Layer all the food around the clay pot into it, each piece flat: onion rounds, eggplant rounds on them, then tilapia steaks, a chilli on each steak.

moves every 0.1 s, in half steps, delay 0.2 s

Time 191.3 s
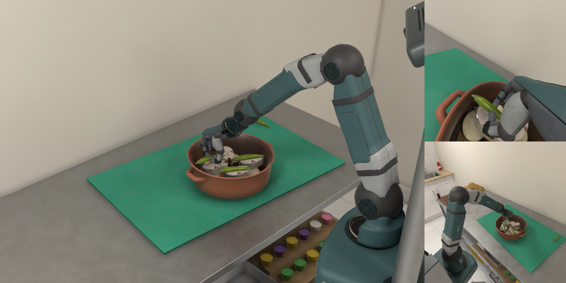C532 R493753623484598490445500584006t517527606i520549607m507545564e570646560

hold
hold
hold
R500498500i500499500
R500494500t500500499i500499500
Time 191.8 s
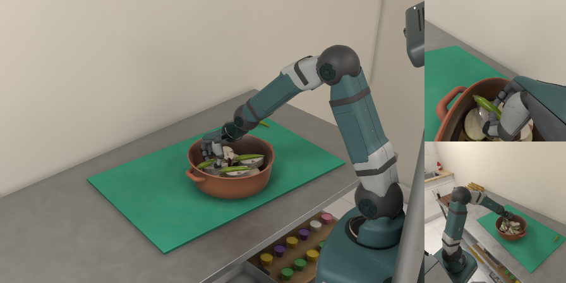C532 R493756623484598490445500584006t517527606i520549607m507545564e568647561

R500490500t500498500i500502500
R500484500t499495502i499504500
R500472500t499491501i498517500m500500502
R502462506t498490501i497520500m500498504
R513452528500506500500t499496499i498515500m500498505
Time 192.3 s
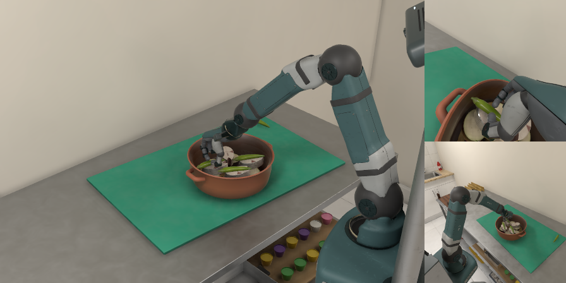C532 R493754623484598490445500584011t517523607i519553607m507545564e569646561

R526450555500512500500t500503499i499507500m500500506
R539462579500518500500t501506499m500501506
R547480594500522500500
R549494602500524502500
R551500604500526504500
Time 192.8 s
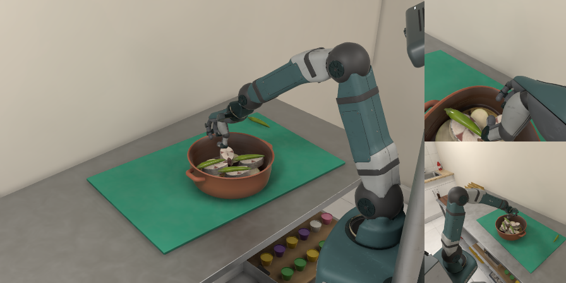C532 R498743635483598491453500588022t516521606i517572608m507544573e573645560

R553504604498526506500
R553508604498528506500
R553512604500528508500
R553514604500528508500
R553516602500526508500
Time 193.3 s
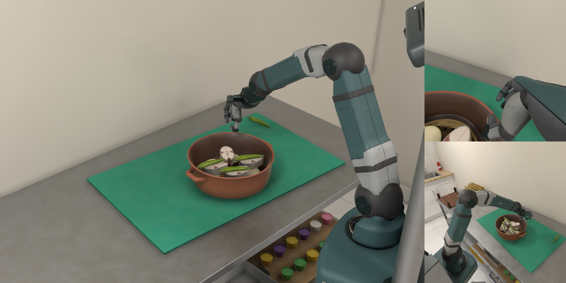C532 R510744661477597494475500597021t516522606i517572608m507544574e573649571

R553520602500526508500
R553524602500526508500
R553526600500524508500
R551530598502520506500
R549534596502518504500
